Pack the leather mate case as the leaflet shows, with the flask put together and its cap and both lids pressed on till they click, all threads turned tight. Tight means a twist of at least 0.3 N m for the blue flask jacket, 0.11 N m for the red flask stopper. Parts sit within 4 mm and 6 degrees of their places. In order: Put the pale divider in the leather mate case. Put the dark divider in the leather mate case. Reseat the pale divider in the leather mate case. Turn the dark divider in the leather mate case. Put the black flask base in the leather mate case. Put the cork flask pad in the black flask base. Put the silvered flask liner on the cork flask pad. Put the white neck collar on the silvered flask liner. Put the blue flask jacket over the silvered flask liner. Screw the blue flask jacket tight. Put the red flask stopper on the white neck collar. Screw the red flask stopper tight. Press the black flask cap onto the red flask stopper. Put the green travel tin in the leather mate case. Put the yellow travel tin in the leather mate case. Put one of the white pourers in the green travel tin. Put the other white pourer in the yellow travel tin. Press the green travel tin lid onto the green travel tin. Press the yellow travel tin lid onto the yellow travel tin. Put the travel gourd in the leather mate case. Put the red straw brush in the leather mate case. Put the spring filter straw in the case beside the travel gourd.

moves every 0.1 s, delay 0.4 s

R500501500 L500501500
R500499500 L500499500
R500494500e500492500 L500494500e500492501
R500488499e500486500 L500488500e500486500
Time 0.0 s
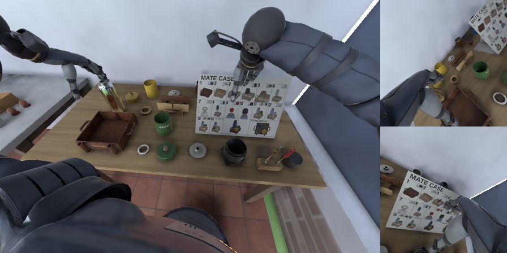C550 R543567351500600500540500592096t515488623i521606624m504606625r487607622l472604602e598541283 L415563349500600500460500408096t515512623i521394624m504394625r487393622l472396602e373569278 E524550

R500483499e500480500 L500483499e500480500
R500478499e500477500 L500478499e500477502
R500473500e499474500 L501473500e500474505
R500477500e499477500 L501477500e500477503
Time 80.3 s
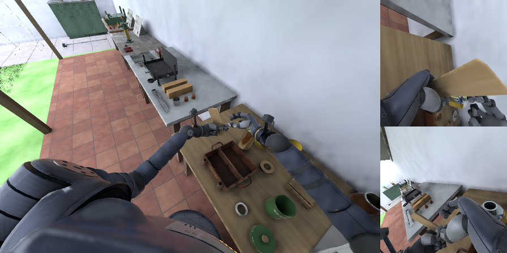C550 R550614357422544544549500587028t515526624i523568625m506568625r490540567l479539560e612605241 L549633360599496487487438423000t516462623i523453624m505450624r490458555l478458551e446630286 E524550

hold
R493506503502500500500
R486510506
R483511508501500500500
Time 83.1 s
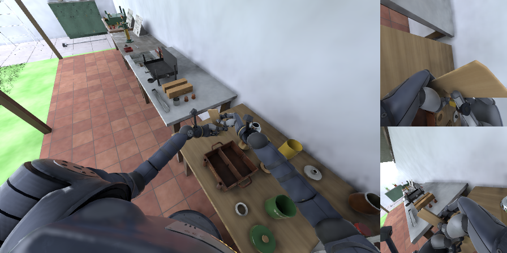C550 R539619363422543545549498587000t515537624i524552626m506552625r490540563l479539557e600612248 L549633360599496487487438423000t515462624i523454624m505450624r490458555l478458551e446630286 E524550

Rr500501497l500501498 Lt501497499i500501499m500503498r500499500
Lt500501500i500499500m500499500r500500499
Lt500502500i500498500m500498500r500500501
Rt502517494r499501499l500501499 Lt501503500i501495501m500497500r500500501
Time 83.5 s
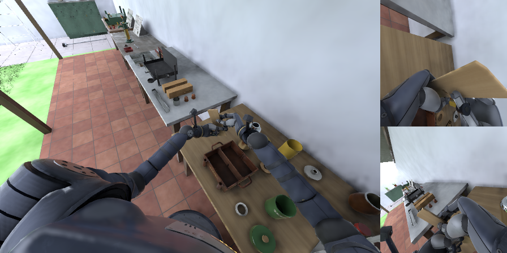C550 R539619363422543545549498587000t515537624i524551626m506552625r490540559l479540554e600612248 L549633360599496487487438423000t515463624i523453624m505450625r490458555l478458551e446630286 E524550

Lt501503499i500498499m500497499
Lt500511500i501481500m500484500r499501502l500502504
Rr500501499l500500499 Lt500519501i502467500m501475500r499502507l500501503
Lt500518501i501471501m501478499r499502510l501502506
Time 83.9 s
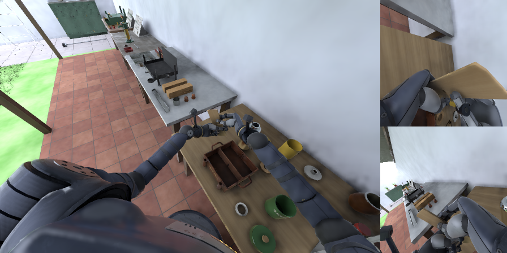C550 R539619363422543545549498587000t515537624i524551626m506552625r490541557l479541552e600612248 L549633360599496487487438423000t515465624i522454624m505447625r491458554l478458551e446630286 E524550

Lt500510501m501488500r500501507l501501504
Lt500503500m501497500r500499504l500500503
Lr500499502l500500502
Lr500499502
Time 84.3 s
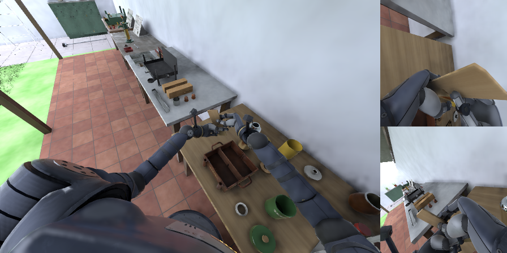C550 R539619363422543545549498587000t515537624i524551626m506552625r490542556l478542551e600612248 L549633360599496487487438423037t515480624i524429625m505427625r490460560l478460554e446630286 E524550

Lr500500502
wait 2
R507497495 L491503503
R515492490e518490492 L481506506
R520491487e522487489 L475507507502501501500
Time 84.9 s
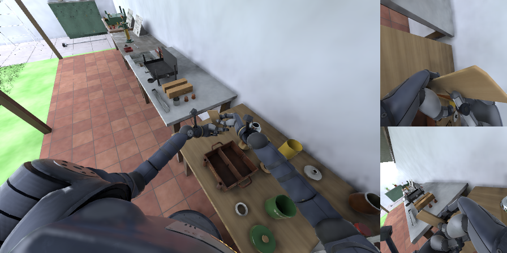C550 R539619363422543545549498587000t514537624i524551626m506553626r490542556l478541551e600612248 L549633360599496487487438423051t515486624i524421625m506420625r490460567l478461559e446630286 E524550

R521492486499500499500 L476507505504504502500r500500499
R523496481496502496500 L485505500509508506500
R525501475493504493500 L496502494515513511500
R526506470491506491500 L503499489518515513500
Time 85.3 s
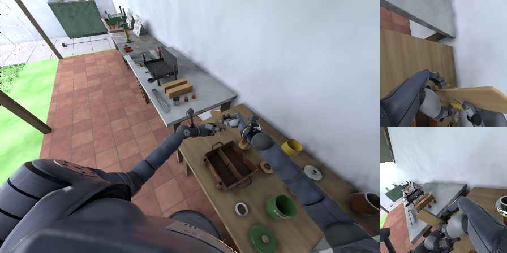C550 R543617360422543545549498587000t514537624i524551626m506553626r490542556l478541551e604611246 L544635361599497487487438423051t515486624i524421625m506420625r490460567l478461559e443630286 E524550

R527509467489507490500 L507498486518516513500
R527511466488508489500 L509498486518516513500
R526510467488508489500e516486481 L508498487518516513500t500496500i500504501m500504501
R526511467488508489500e516485483 L508498486518516513500t500488500i500511501m500511501
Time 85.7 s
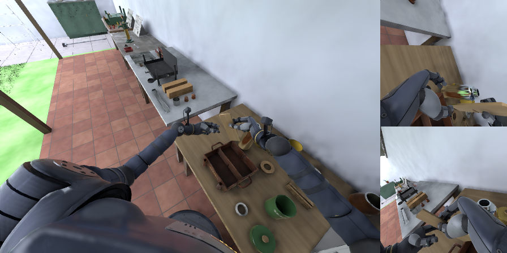C550 R554616351427552545553501585000t514537624i524551626m506553626r490542556l478541551e612606239 L539637360596512473482450415051t515486624i524421625m506420625r490460566l478461559e435627290 E524550

R527511467488508489500e514486484 L509498485518516513500t500488500i500512500m500512500
R527512466488508489500e512486485 L510498485518516513500t500489500i500506500
R527511467488507489500 L510498485518515513500t500497500i500505500m500506500
R527512467487507489500 L509499484518515513500i500501500m500501500
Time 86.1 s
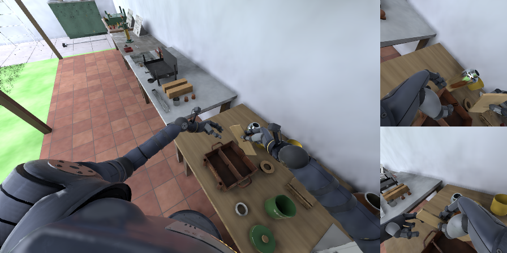C550 R566621336443570543564505577000t514537624i524551626m506553626r490542556l478541551e619603229 L542637353582539458469470410046t515484624i524423626m506423625r490460566l478461559e433623298 E524550

R526512467487508488500 L509499484518516513500t500496499i500504499m500503499r500500499
R526512467487508488500 L510498484518516513500t500498500i500502500m500501500r500500499
R526512467488508489500 L510498484518516513500t500496499i500503499m500503499
R527512467488508489500 L510499483518516513500t501493498i499505499m500504499r500500497l501500498
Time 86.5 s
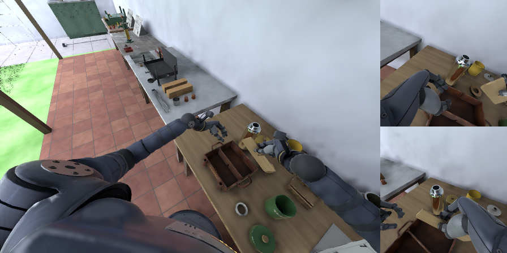C550 R579626321460585535573507568000t514537624i524551626m506553626r490542556l478541551e625596222 L545637346561566456452486413024t515473625i524434626m506434626r490460566l478461559e435619305 E524550

R527512468488508489500 L510499483518516513500t500501500i500499500m500499500r500500501l501500501
R526512469488508489500e505490492 L510500482518516512500i500498501m500498501
R525512470488507489500 L510502483518516512500
R521510475490506491500 L509507484517515512500
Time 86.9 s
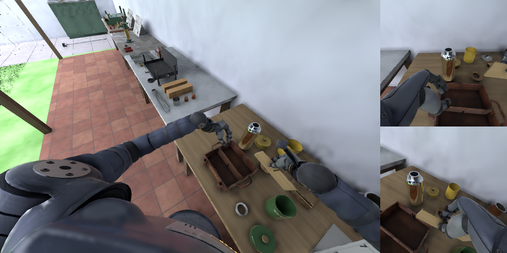C550 R591631306479595522582505557000t514537624i524551626m506553626r490542556l478541551e628592216 L548636340535587466434497425018t515469624i524437625m506437625r490460565l478461559e440615312 E524550

R515508481493505494500 L508514485515513511500
R508504490496503496500t504517494 L506525489511509508500
L503533494506505505500
L501534496502503502500
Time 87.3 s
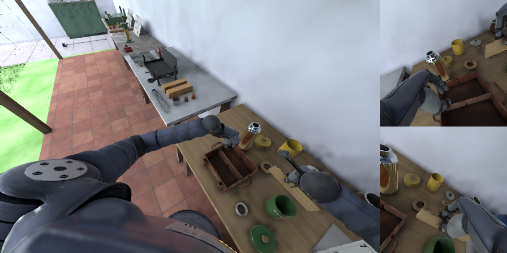C550 R604636290498600504589500546000t514537624i524551626m506553626r490542556l478541551e630588210 L552638332509599489416501445020t515471624i523436626m506436625r490460566l479461560e449610318 E524550

L499528499501501500500
R500501500 L499516500
hold
hold
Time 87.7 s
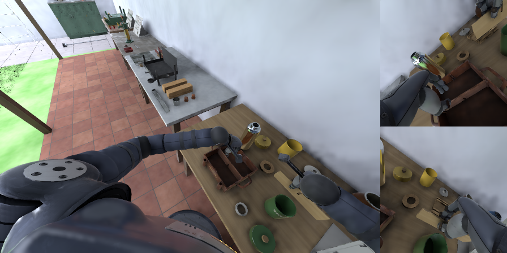C550 R607637288501600501590498544000t515537624i524551626m506553626r490542556l478541551e630588210 L553648329499600499411499454020t515471624i523436626m506436625r490460566l479461560e452612316 E524550

L500501500
L500503500
L499509500
L499517501500499500500
L500522501e499503496
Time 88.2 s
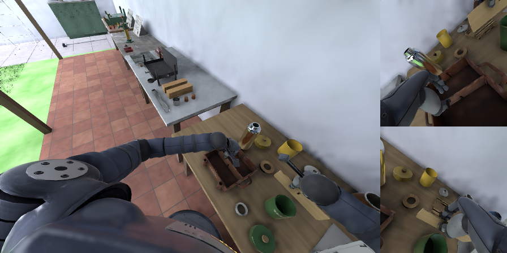C550 R607637288501600501590498544000t515537624i524551626m506553626r490542556l478541551e630588210 L553654329500600500411500454020t515471624i523436626m506436625r490460566l479461560e451614314 E524550

L500523500e500503496
L500520500e499503496
L500515500
L500508500
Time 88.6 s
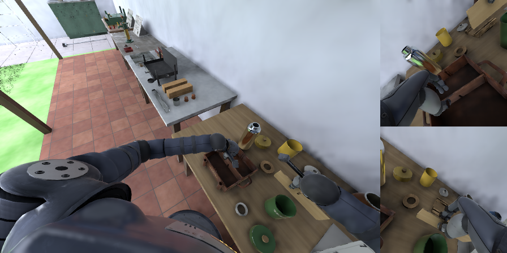C550 R607637288501600501590498544000t515537624i524551626m506553626r490542556l478541551e630588210 L553658330500600500411500454020t515471624i523436626m506436625r490460566l479461560e451615313 E524550

L500503499
hold
Lt500496500i500505500m500504500
Li500506500m500505500
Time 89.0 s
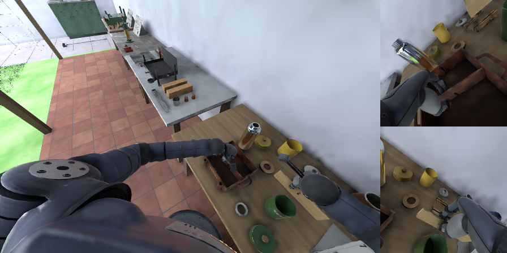C550 R607637288501600501590498544000t515537624i524551626m506553626r490542556l478541551e630588210 L553666330500600500412500453020t515471624i523436626m506436625r490460566l479461560e451616311 E524550

Lt500496500i500506500m500505500
Lt500496500i500506500m500505500
Li500506500m500505500
Lt500496501i500507500m500505500
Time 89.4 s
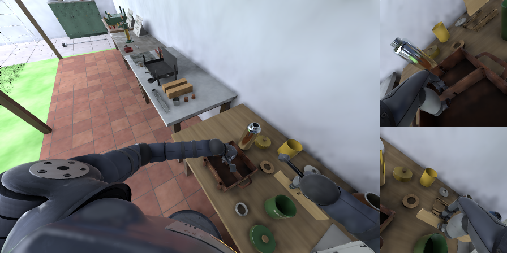C550 R607637288501600501590498544000t515537624i524551626m506553626r490542556l478541551e630588210 L553667329500600500412500453016t515469624i523438626m506438625r490460566l479461560e451616311 E524550

Lt500496500i500501499m500506500
Lt500495500m500500499
Lt500498499i499505499m500502499
Lt500492497i499509498m499505497r500500498l500500499
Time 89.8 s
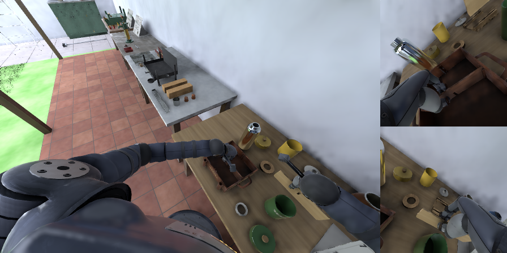C550 R607637288501600501590498544000t515537624i524551626m506553626r490542556l478541551e630588210 L553666329500600500412500453006t515465624i524445626m506444626r490460566l479461560e451616311 E524550

Lt501486495i498512496m499509496r500500497l500500497
Lt502483493i497513495m499510495r500500497
Lt502482493r500500497l501500497
Li496511496m499508496r500500497
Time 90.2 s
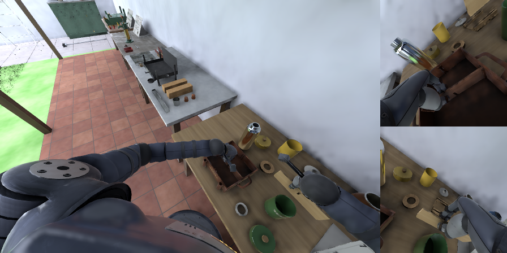C550 R607637288501600501590498544000t515537624i524551626m506553626r490542556l478541551e630588210 L553666330500600500412500453002t515462624i524446627m506445626r490460566l479461560e451616311 E524550

L500495500r500500497l501499498
L500485500r500500497l500500498
L500475501
L499470500r500499497l500500498
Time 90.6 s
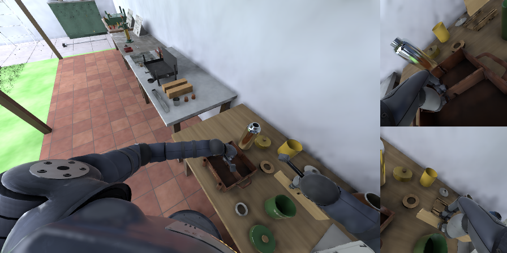C550 R607637288501600501590498544000t515537624i524551626m506553626r490542556l478541551e630588210 L553666329500600500412500453000t515462624i525448626m506447625r490460562l479461556e451616311 E524550

L498469502500501500500
L495471507500504500500
R495501504 L489478516499510500500m500507497r499499498l500499499
R487500510 L481486528499518500500
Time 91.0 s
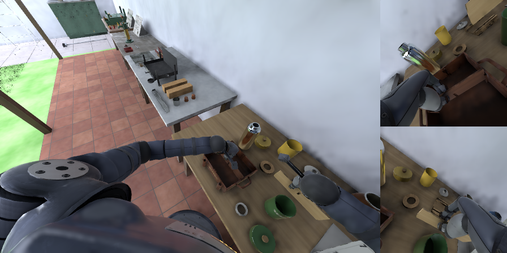C550 R607637288501600501590498544000t515537624i524551626m506553626r490542556l478541551e630588210 L553658330500600500412500453000t515462624i524447626m505447625r490460559l479461554e451615313 E524550

R478499518500501499500 L475492537500523500500
R470499525 L473493541500524500500m500508496r500498499l500499499
R466499528500501498500e481522547 L473493541499524500500
R465499528500501498500 L474493540499524499500
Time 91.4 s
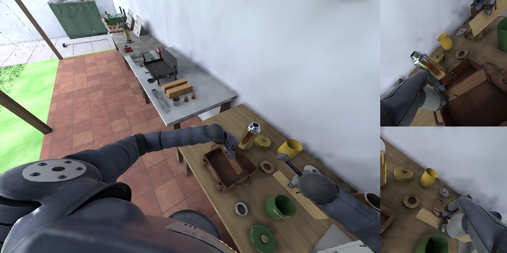C550 R604637290501600501590498544000t515537624i524551626m506553626r490542556l478541551e628590213 L548646336500600500405500468000t515462624i524448626m506447626r490458557l478459552e446607321 E524550

R465500529500501499500e480507550 L474493539500524499500
R464501529500501499500e488485556 L474493538500525500500
R465502528e490474557 L474492538500525500500
R467505528500501499500t502517493e484479551 L475493538500525500500
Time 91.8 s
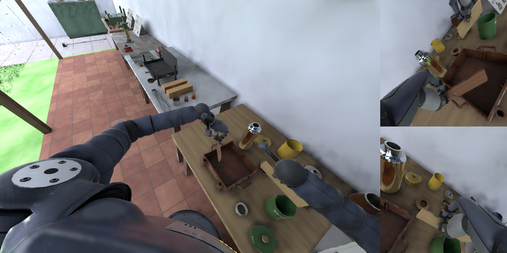C550 R592636300504600501591496542000t515537624i524551626m506553626r490542556l478541551e623598226 L538643352499600500400499499000t515462624i524448626m507447626r490457556l478458551e440598326 E524550

R466507528e476491543 L477494534500522500500
R466509527e470500535 L482495526500517500500
R466511526500500500500e467505529 L488497516501511500500
R466511527e466506526 L495499507
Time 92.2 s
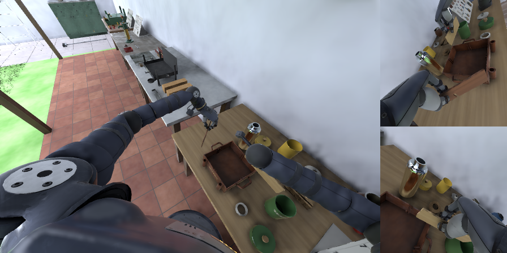C550 R575637314506600501591494541000t515537624i524551626m506553626r490542556l478541551e614593255 L525639371500600499408500539000t515462624i524448626m507447626r490457556l478458551e446589332 E524550

R470513524e469505521
R477516518e475505514
R486519512e483506507
R494520505e491507501
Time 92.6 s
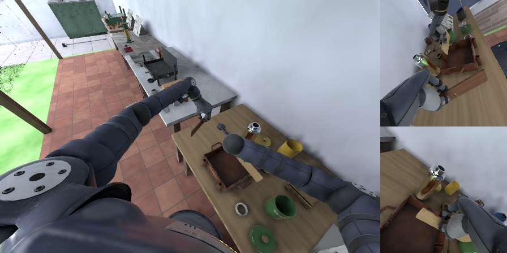C550 R560641326506600501591494540000t515537624i524551626m506553626r490542556l478541551e599594269 L520637379501600500416501555000t515462624i524448626m507447626r490457556l478458551e453584335 E524550

R498516501e496505499
R500508499
R500502500
hold
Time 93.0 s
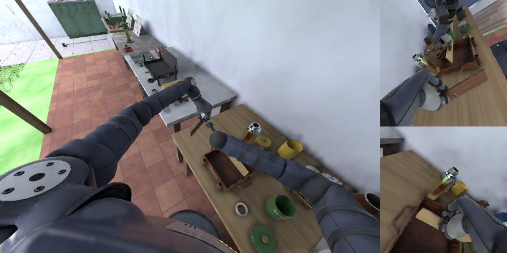C550 R553649332506600501591494540000t515537624i524551626m506553626r490542556l478541551e591597273 L520638379500600500416500555000t515462624i524448626m507447626r490457556l478458551e453584335 E524550

hold
R499505499501501498500
R498509499502501496500
R498511499501500496500
R499510499
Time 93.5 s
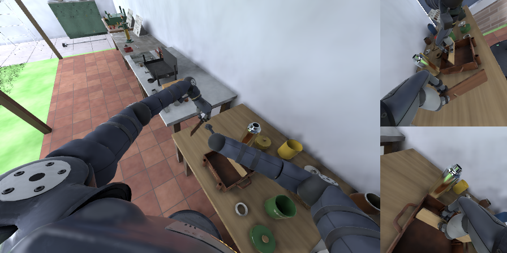C550 R553650332506600501591494541000t515537624i524551626m506553626r490542556l478541551e591598273 L520638379500600500416500555000t515462624i524448626m507447626r490457556l478458551e453584335 E524550

R500507500
hold
hold
hold
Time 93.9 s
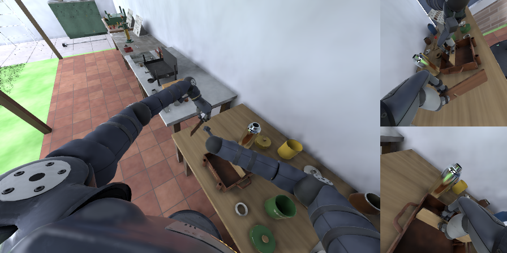C550 R552653332510599502591490540000t515537624i524551626m506553626r490542556l478541551e588599273 L520638379500600500416500555000t515462624i524448626m507447626r490457556l478458551e453584335 E524550

R500509499
R500519499
R500524499501500500500
R499523500
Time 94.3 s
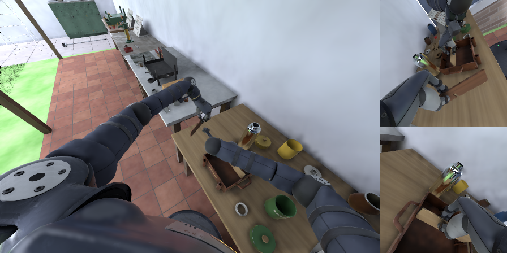C550 R552655332510599502591489540000t515537624i524551626m506553626r490542556l478541551e588600273 L520638379500600500416500555000t515462624i524448626m507447626r490457556l478458551e453584335 E524550

R499518500e496503499
R500512500
R500506500
R500503499
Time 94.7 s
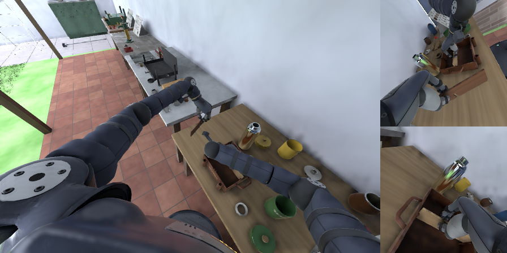C550 R552664332511599503591489540000t515537624i524551626m506553626r490542556l478541551e586603271 L520638379500600500416500555000t515462624i524448626m507447626r490457556l478458551e453584335 E524550

hold
hold
Rt501508497i499496498m500496498 Lt504482494
Rt500499500i500499500m500499500
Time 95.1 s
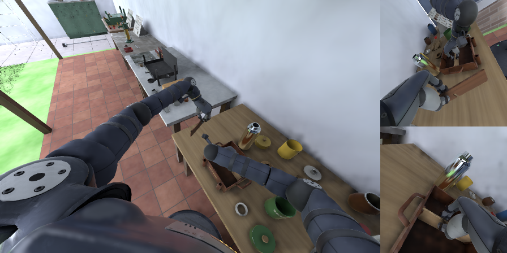C550 R552666332511599503591489540000t515537623i524551626m506553626r490542556l478541551e585604271 L520638379500600500416500555000t515462624i524448626m507447626r490457556l478458551e453584335 E524550

Rt500499500i500502500m500502500
Rt500498500i500503500m500503500
Rt500497500i501506501m500504500
Rt500492500i500511500m500510500r500499502l500499501
R500501500t500494501r500497503l501497503
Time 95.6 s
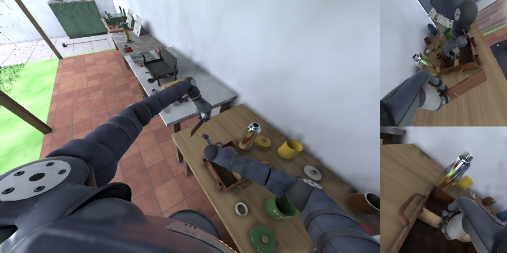C550 R552667332511599503591489540002t514536624i524552626m506553626r490542556l478541551e585604271 L520638379500600500416500555000t515462624i524448626m507447626r490457556l478458551e453584335 E524550

Rt501498501r500499506l501498505
Rr500499504
Rr500500503
Rr500500502l500500502
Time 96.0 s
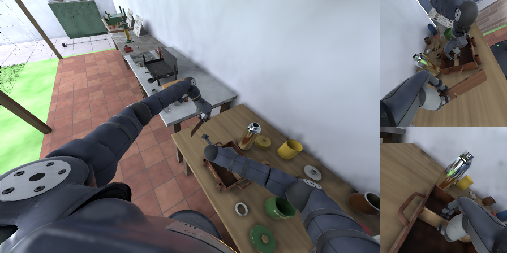C550 R552667331511599503591489540016t514530624i524560626m506561626r490542557l478541551e585604271 L520638379500600500416500555000t515462625i524448626m507447626r490457556l478458551e453584335 E524550

Rr500500502
Rr500500502l500500502
Rr500500502
Rr500500502l501500502
R500494500t500492500i500507500m500507500 L500495499
R500481500t500484500i500516500m500515500 L500484499
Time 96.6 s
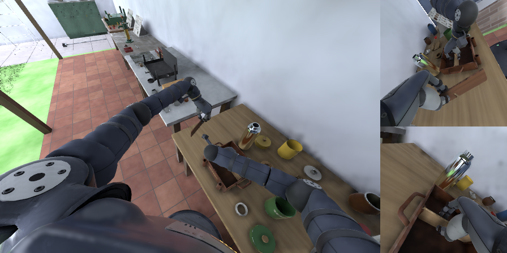C550 R552667331510599503591489540020t515530625i524564626m506565626r490540564l478539558e585604271 L520638379500600500416500555000t515462625i524448626m507447626r490457556l478458551e453584335 E524550

R504469497500498501500t500485500i500515500m500514500 L503477496500501500500
R511462493499494501500e527482499 L508479490499503500500
R521461488498489500500e539476493 L517489479499506500500
R530464483498483500500e548474483 L527502467499508500500
R535466479498480501500e554471473 L532512459498510499500
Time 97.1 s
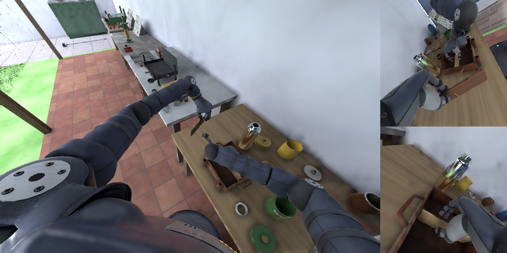C550 R552661331510599503591489540042t515519625i524575626m506575626r490540566l479539559e588602271 L520633378500600500416500555000t515462625i524448626m507447626r490457556l478458551e451583335 E524550

R536466478497479501500e553468467 L533516457498511499500
R536467478497479501500e549466461 L533517457499511499500
R536467478498479501500 L532517457499510499500
R536467479498479501500 L533517457498510499500
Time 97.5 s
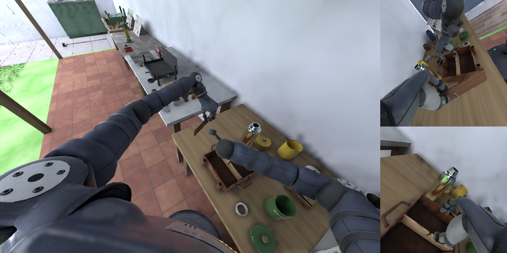C550 R561646327509600503583491554053t515513625i524581626m506580626r490540566l479539559e602594267 L527629370500600499421501561000t515462625i524448626m507447626r490457556l478458551e453584335 E524550

R536467479498479501500 L533517457498511499500
R536467478498479501500 L532518458498511499500
R536467478498479501500 L531519460499510498500
R536467479498479501500 L525521467499508498500e523506489
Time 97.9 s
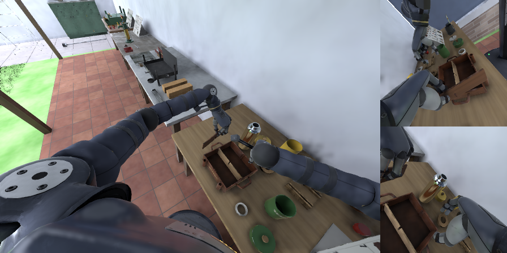C550 R578629316507600502558494581053t515513625i524581626m506580626r490540566l479539560e628576244 L543637349501600496434504575000t515462625i524448626m507447626r490457556l478458551e464591330 E524550

R536467479498479501500 L515522479499505499500
R536467479498479502500 L507517491
R537467479499478502500 L502509497
R536467479499478501500
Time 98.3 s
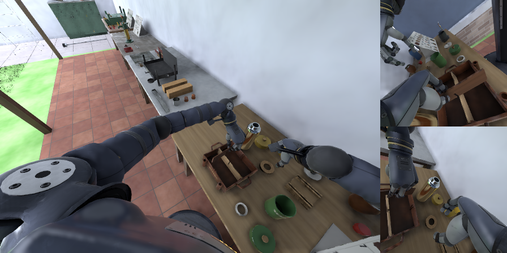C550 R594614307505600501530498595053t515513625i524581626m506580626r490540566l479539560e637562217 L557645331502600494446507584000t515462625i524448626m507447626r490457556l478458551e475595325 E524550

R536467479499479501500
R536467479499479501500
R535468479499478501500
R530472482499480501500
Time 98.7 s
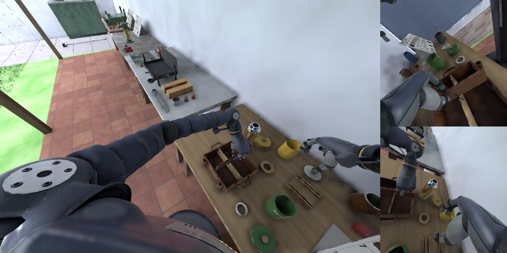C550 R608601298502600501502499600053t515513625i524581626m506580626r490540566l479539560e636555199 L560651326502600493449507586000t515462625i524448626m507447626r490457556l478458551e478597323 E524550

R523478486499485501500
R514487491500490501500 L500501500500501500500
R505496496
R501500499
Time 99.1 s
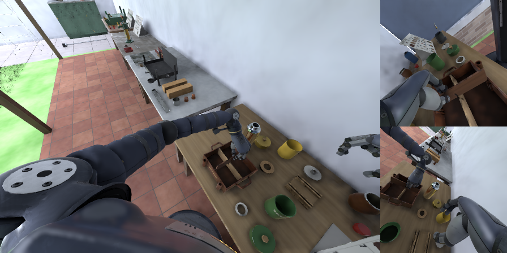C550 R624585289501600500471500596053t515513625i524581626m506580626r490540566l479539560e634552189 L560651327502600493449507586000t515462625i524448626m507447626r490457556l478458551e478597323 E524550

hold
hold
L499505501
L499509502500501501500
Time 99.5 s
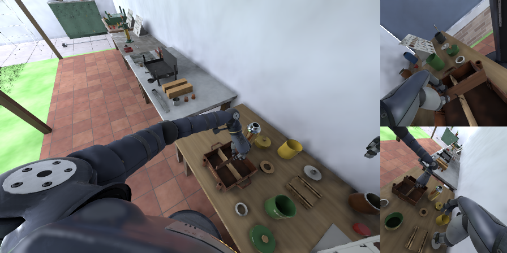C550 R631579285499600501456499590053t515513625i524581626m506580626r490540566l479539560e634552189 L560651327502600493450507586000t515462625i524448626m507447626r490457556l478458551e478596323 E524550

L499511501
L500510500
L500507500
hold
hold
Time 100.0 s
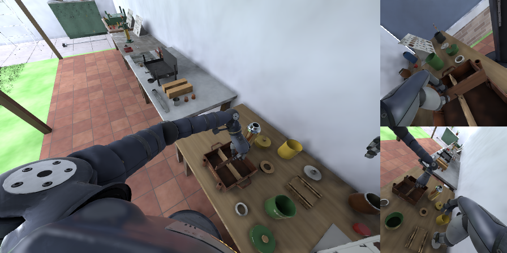C550 R631579285499600500456499590053t515513625i524581626m506580626r490540566l479539560e634552189 L560652327502600493450507586000t515462625i524448626m507447626r490457556l478458551e479597323 E524550

L500510500
L500519500
L500524500500500499500
L500523500t503482493i498510496
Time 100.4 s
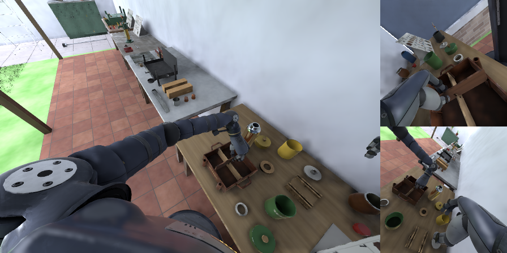C550 R631579285499600500456499590053t515513625i524581626m506580626r490540566l479539560e634552189 L560655327501600493450507586000t515462625i524448626m507447626r490457556l478458551e480597322 E524550

L500519500
L500513500
hold
L499503500
